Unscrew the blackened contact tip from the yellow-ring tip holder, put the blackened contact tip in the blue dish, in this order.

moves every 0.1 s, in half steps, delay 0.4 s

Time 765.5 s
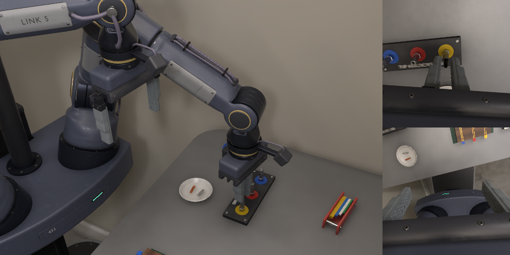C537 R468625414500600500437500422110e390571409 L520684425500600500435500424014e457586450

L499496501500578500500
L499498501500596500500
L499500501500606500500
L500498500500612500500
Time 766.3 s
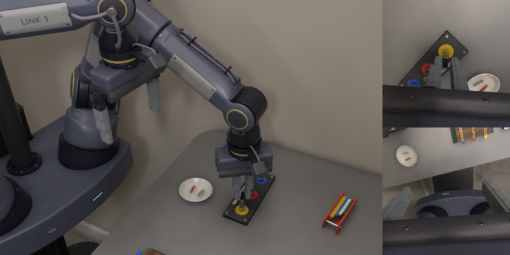C537 R468625415500600500437500422110e390571409 L520684425500600500400500506012e463583459

L499500501500610500500
L497500500500612500500
L497498500500612500500
L499498501500612500500
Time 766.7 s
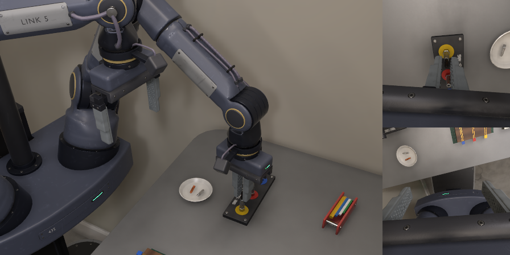C537 R468625415500600500437500422110e390571409 L521684425500600500437500578012e469582466

L499498501500610500500
L499498501500612500500
L497498500500612500500
L497500500500610500500
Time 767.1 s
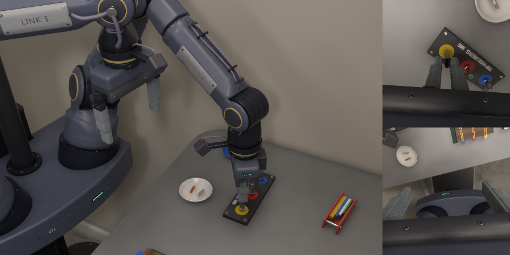C537 R468625415500600500437500422110e390571409 L520684425500600500515500599012e474583472

L497500500500612500500
L499498501500612500500
L499498501500610500500
L497498500500610500500
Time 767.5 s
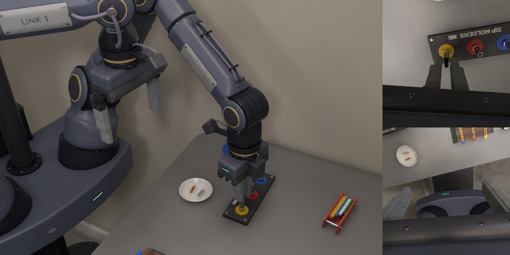C537 R468625415500600500437500422110e390571409 L521684425500600500583500556012e478584477

L497498500500612500500
L497498500500610500500
L499498499500614500500
L499498499500612500500
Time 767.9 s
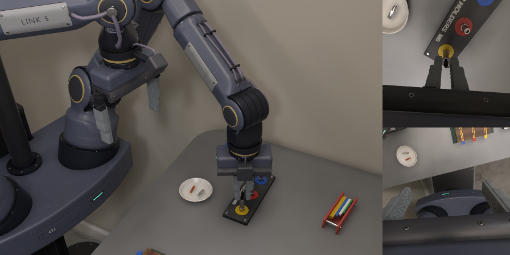C537 R468625415500600500437500422110e390571409 L521684425500600500597500476012e482586481

L499498501500612500500
L499500501500612500500
L497500500500602500500
L497498500500586500500
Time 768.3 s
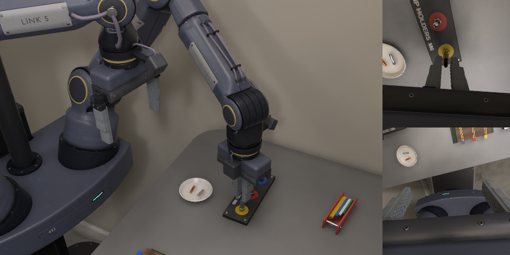C537 R468625415500600500437500422110e390571409 L521684425500600500549500413012e486588485

L497498500500558500500
hold
L497498500500506500500
L497498500500500500487
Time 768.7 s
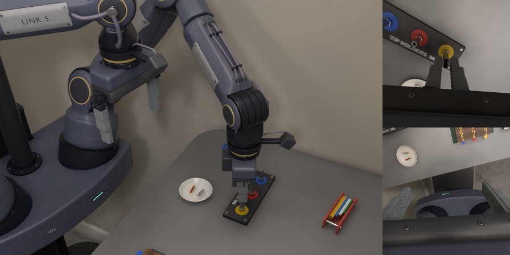C537 R468625415500600500437500422110e390571409 L521684425500600500477500403012e489591488

hold
hold
hold
hold
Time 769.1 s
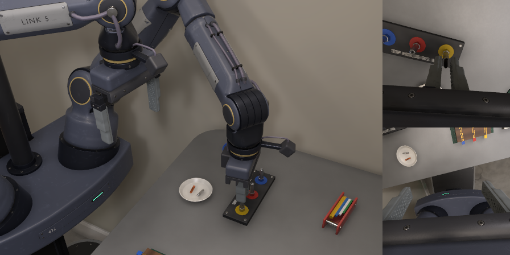C537 R468625415500600500437500422110e390571409 L521684425500600500466500406012e490591489

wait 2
L497498500499482499500
L497498500499452499500
L497498500500424500500
L497498500500404500500
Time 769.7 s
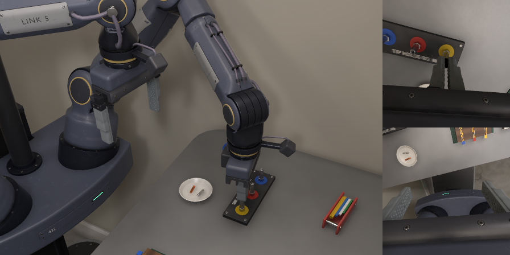C537 R468625415500600500437500422110e390571409 L521684426500600500466500406004e490591489

L497498500500392500500
L497498500500388500500
L499498499500388500500
L499498499500388500500
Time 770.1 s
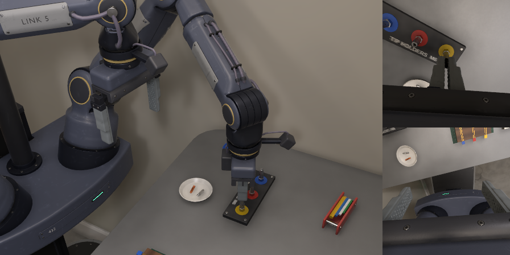C537 R468625415500600500437500422110e390571409 L521684426500600500498500400004e488590488

L499498499500388500500
L499498499500388500500
L499498499500388500500
L499498499500390500500
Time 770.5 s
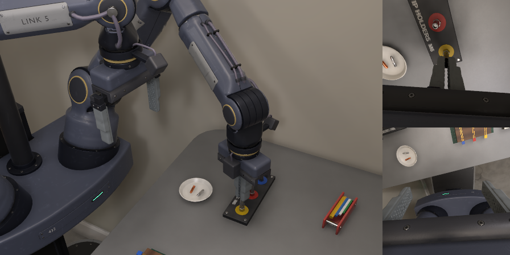C537 R468625415500600500437500422110e390571409 L521684426500600500578500437004e484587483

L499498499500388500500
L499498499500390500500
L499498499500388497500
L499498499501388499500
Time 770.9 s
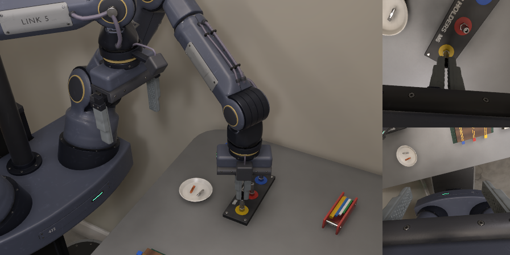C537 R468625415500600500437500422110e390571409 L521684426500600500599500515004e480585479

L497498500500388500500
L499498499499388499500
L499498499499386499500
L497498500500386500500e475498466
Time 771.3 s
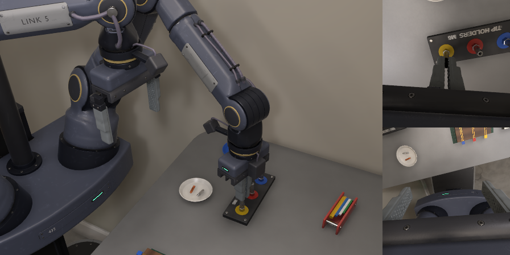C537 R468625415500600500437500422110e390571409 L521684425500600500556500583004e476583474

L499498501500388500500
L499498501500390500500
L497498500500390500500
L497498500500388500500
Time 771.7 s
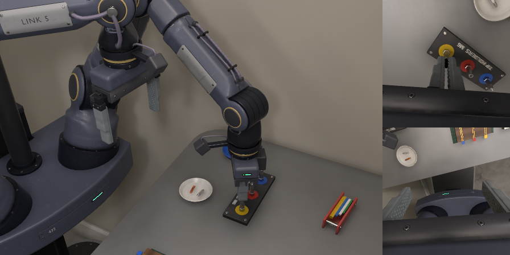C537 R468625415500600500437500422110e390571409 L520684425500600500476500597004e471582469

L499498501501390499500
L499498501501388499500
L497498500500388500500
L497496500500390500500
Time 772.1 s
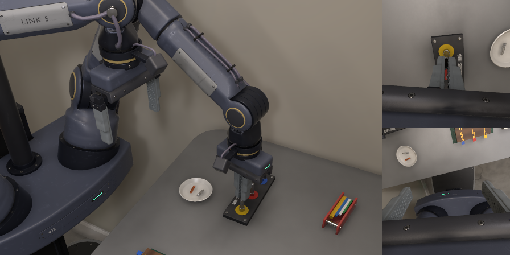C537 R468625415500600500437500422110e390571409 L520684425500600500413500548004e466582462

L499496501500398500500
L500498500500414500500
L499498501500444500500
L497498500501476499500
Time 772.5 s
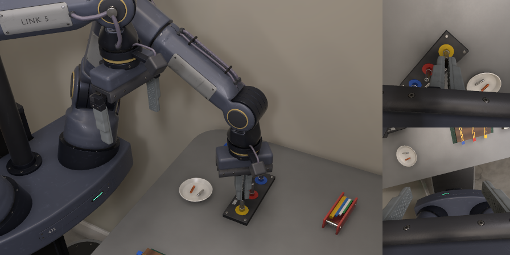C537 R468625414500600500437500422110e390571409 L520684425500600500402500479004e462583457

L499498501501494499500
hold
hold
L497492500
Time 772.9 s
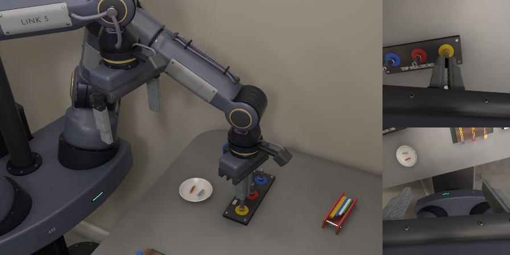C537 R468625414500600500437500422110e390571409 L521683425500600500434500425004e458585451

L496480501
L498470516501508501500
L500466537510520504500
L501474564516530507500
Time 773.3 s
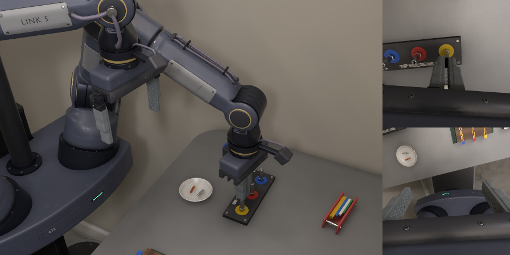C537 R468625414500600500437500422110e390571409 L521683425500600500435500424004e457585451

L501490586520536509500
L502500602520540509500
L503502603521542507500
L502502605523542509500
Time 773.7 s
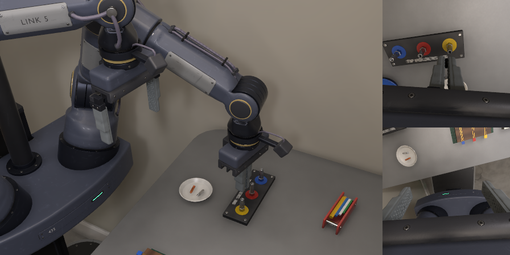C537 R468625415500600500437500422110e390571409 L521677430498600505428502431004e457583455

L502502602523542509500
L502504602523542509500
L502506602521542507500
L499520588520538509500
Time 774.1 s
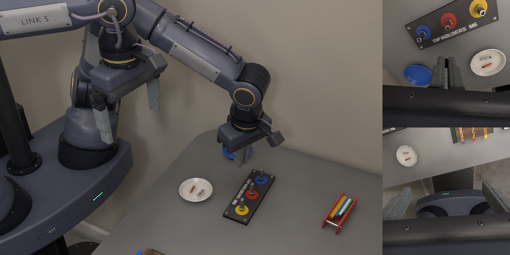C537 R468625415500600500437500422110e390571409 L521677449496598518412505452004e459581459

L500538565518534507500
L498548538514528506500
L498542513510520504500
L499526501506510500500
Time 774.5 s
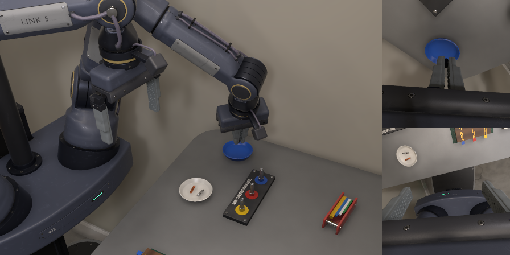C537 R468625415500600500437500422110e390571409 L522679473498593536401504486004e461579465

L497510500503504500500
hold
hold
hold
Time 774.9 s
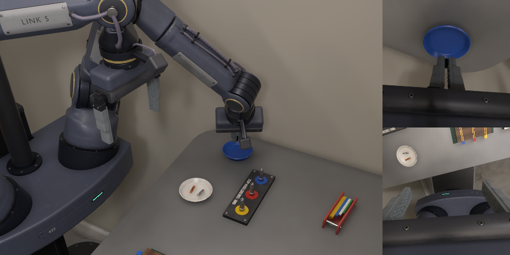C537 R468625415500600500437500422110e390571409 L522688480501590545400500504004e464582461

L499506501
L499516501
L499520501
L499518499499500499500
L497512500
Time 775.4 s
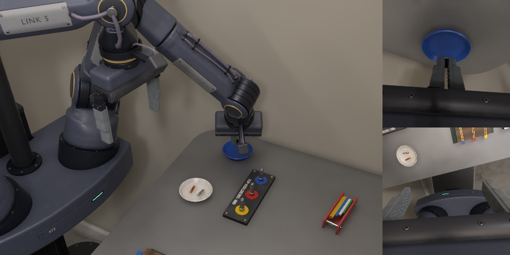C537 R468625415500600500437500422110e390571409 L522689480502589546400500505004e465583460

L497506500
hold
hold
hold
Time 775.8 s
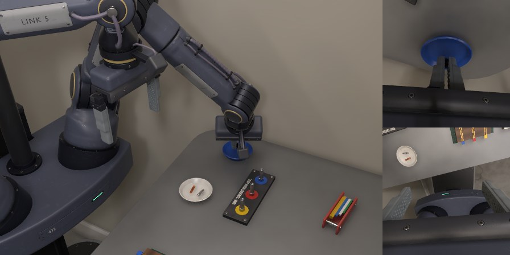C537 R468625415500600500437500422110e390571409 L522693480502589545400500505004e466585458

L499498501500500500517
hold
hold
hold
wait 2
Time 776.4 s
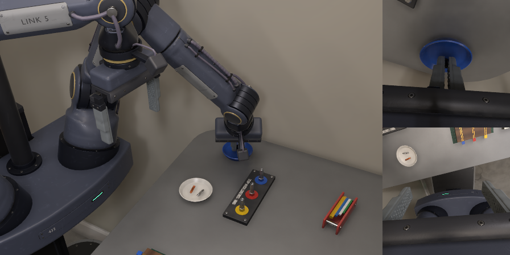C537 R468625415500600500437500422110e390571409 L522694480502589545400500505004e467585458

L497490497
L497474494
L497452491500500500508
L497434489
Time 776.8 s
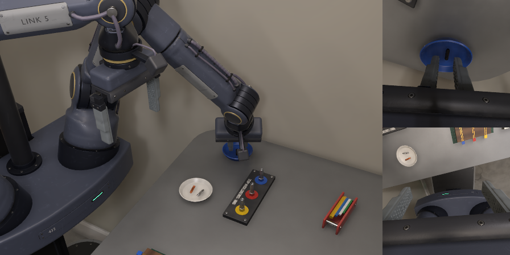C537 R468625415500600500437500422110e390571409 L522694480502589545400500505021e467585458

L499422487500500500518
L499418487
L497430489
L497448491
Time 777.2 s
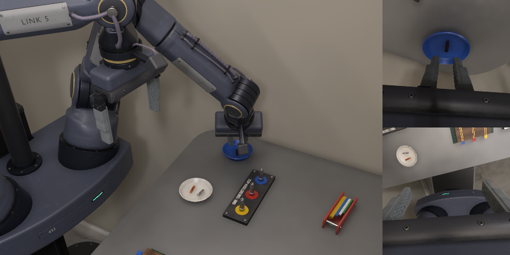C537 R468625415500600500437500422110e390571409 L522685478502589545400500505021e462581461

L497468494
L499484499
hold
hold
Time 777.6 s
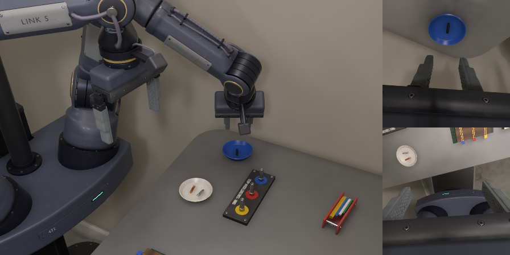C537 R468625415500600500437500422110e390571409 L522671476503589545400500505039e456577467

hold
hold
hold
hold
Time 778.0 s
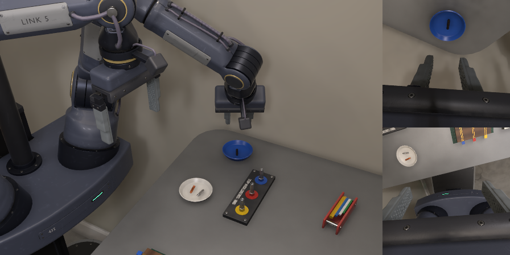C537 R468625415500600500437500422110e390571409 L522669476502589545400500505039e456576467

hold
hold
hold
hold
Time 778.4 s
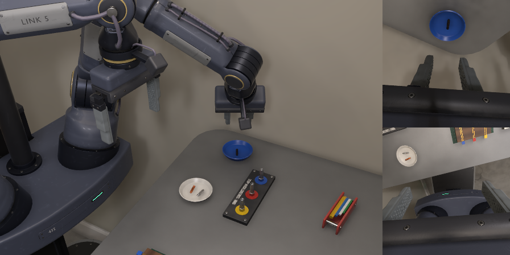C537 R468625415500600500437500422110e390571409 L522669476502589545400500505039e456576467

hold
hold
hold
hold
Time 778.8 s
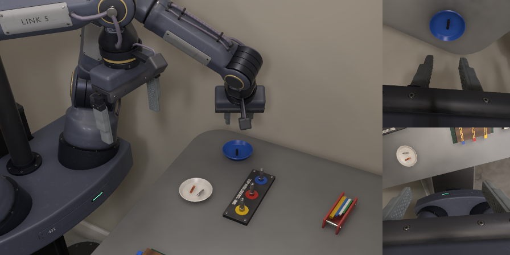C537 R468625415500600500437500422110e390571409 L522669476502589545400500505039e456576467

done
